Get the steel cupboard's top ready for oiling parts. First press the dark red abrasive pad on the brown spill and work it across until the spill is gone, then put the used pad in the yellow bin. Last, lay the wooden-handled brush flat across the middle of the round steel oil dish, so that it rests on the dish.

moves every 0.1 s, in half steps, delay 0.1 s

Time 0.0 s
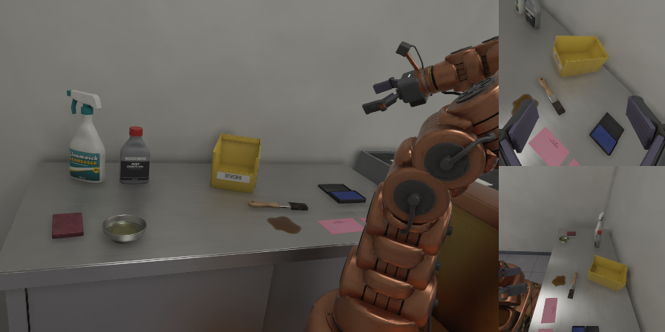C519 R581529491433548556541461582096e618489397

hold
R500506500
R500518500e500518500
R500534500e500534500
R498546500e500544500
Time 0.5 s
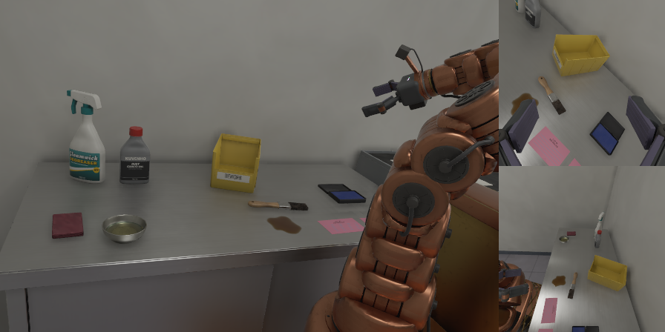C519 R581532491433548556541461582096e619490397

R498552500e502546500
R500546500e502544500
R500542500e500542500
R500540500e498540500
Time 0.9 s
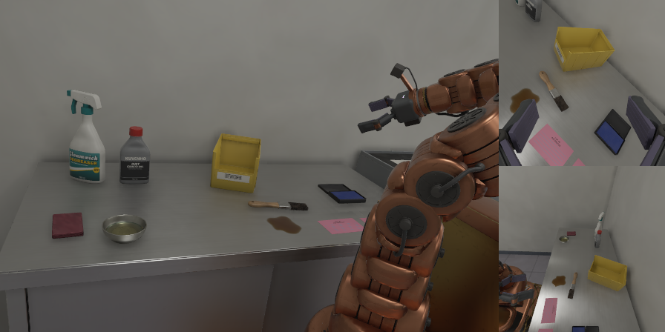C519 R581542492433548556541461582096e619500397

R500538500e498540500
R500528500e496534498
Re496518498
hold
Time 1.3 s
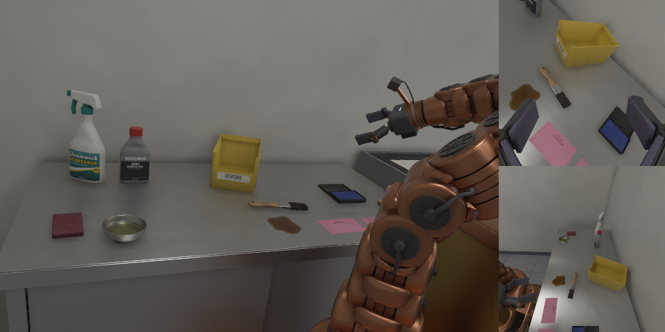C519 R581549491433548556541461582096e619508397

R500500500
hold
hold
R477508494503494494490
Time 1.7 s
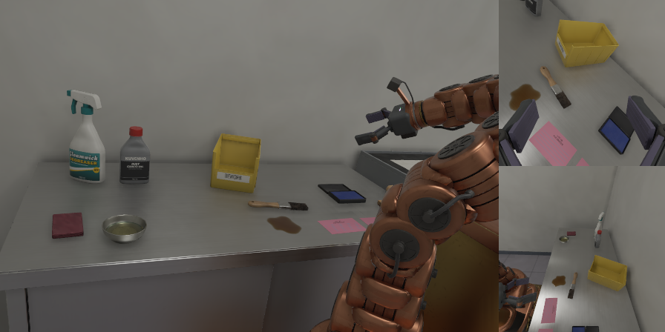C519 R581549491433548556541461582096e618509397

R453514486507490485500
R430520476510484479500e459490488
R417524471514480475500e453490486
R411528472516478473500
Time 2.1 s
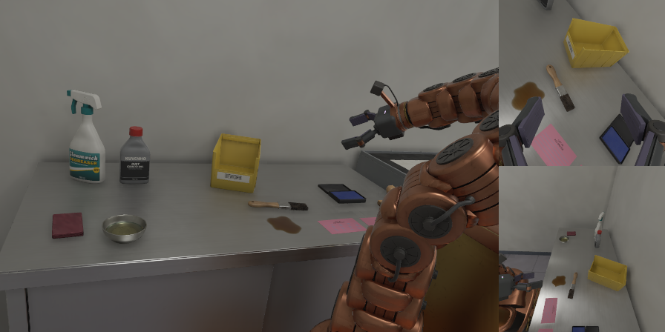C519 R570553488434552554529452583086e614508396

R409530470516478473500
R409526470516478473500
R407528470514478473500
R409526470514478473500
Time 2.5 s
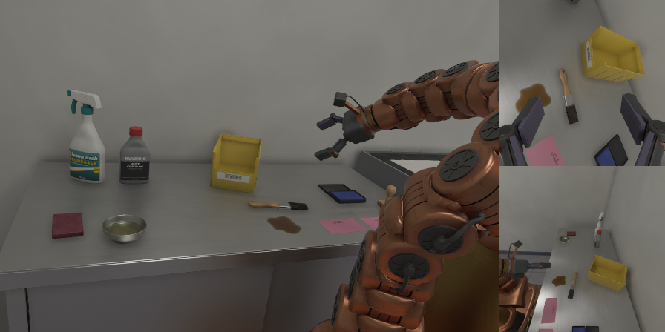C519 R550559481437560549504439579086e604506394

R411524470516478473500
R417524473514480475500
R424524477512482479500
R428522476512482479500
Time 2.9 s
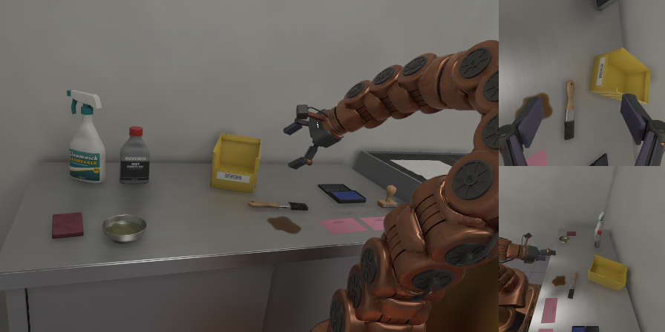C519 R532565475442567547480433571086e592503393

R430520478512484479500
R428520476512484479500
R428518478512482479500
R428518478512482481500
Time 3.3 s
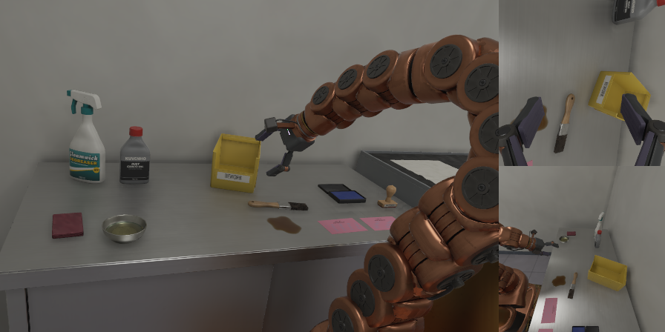C519 R517570470448572546461432562086e580501394

R426520478512482479500
R419524475514480477500
R413526471514478477500
R409528470510474477500
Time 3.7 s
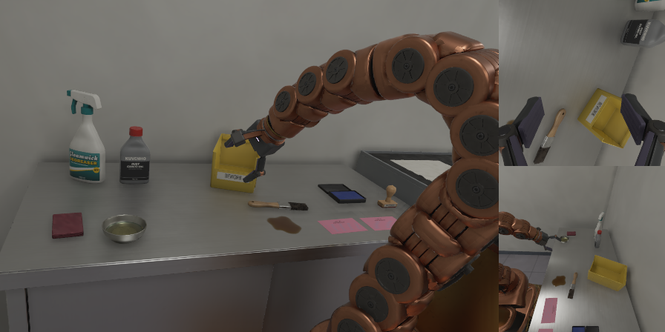C519 R501574465454576546442435549086e564501392

R407528470506472477500
R405530470506470477500
R405526468506468477500
R405530470504468478500
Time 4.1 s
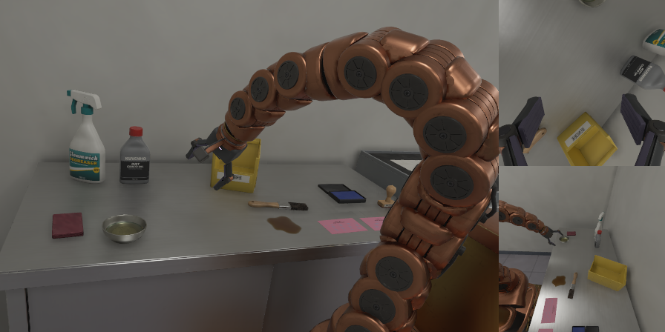C519 R481580458459581542423445531086e546504391

R405528470504468480500
R407530470504468480500
R405526470506468479500
R405528470504468478500
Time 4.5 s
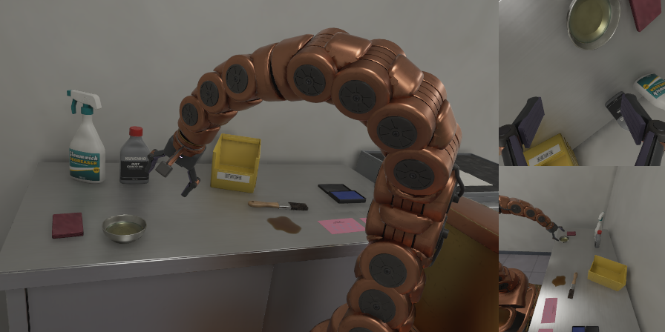C519 R462586452465586538409459510086e528507393

R405528470504468480500
R407530472504468480500
R407530472504468480500
R405530472504468478500
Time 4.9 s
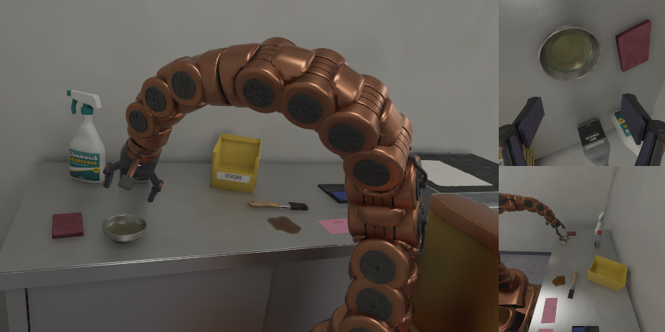C519 R442592445473590535404476488086e509514394

R405526472504468480500
R411526474502470482500
R420526477503472484500
R432522480503478486500
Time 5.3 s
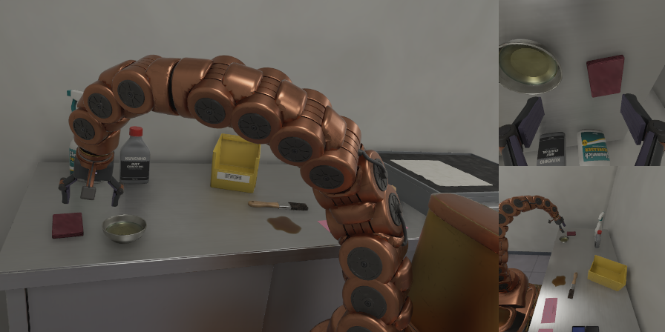C519 R423598439481592533406493467086e492523398

R446516483501482490500
R469510491500488496500
R488504497
hold
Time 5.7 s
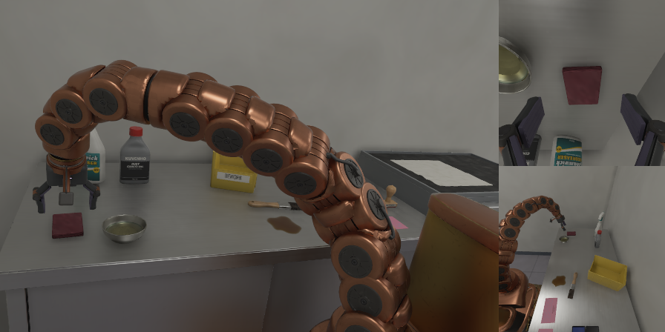C519 R414601436484593533410500457086e481531403

R500500500500500500500
R500500500
hold
R493510515
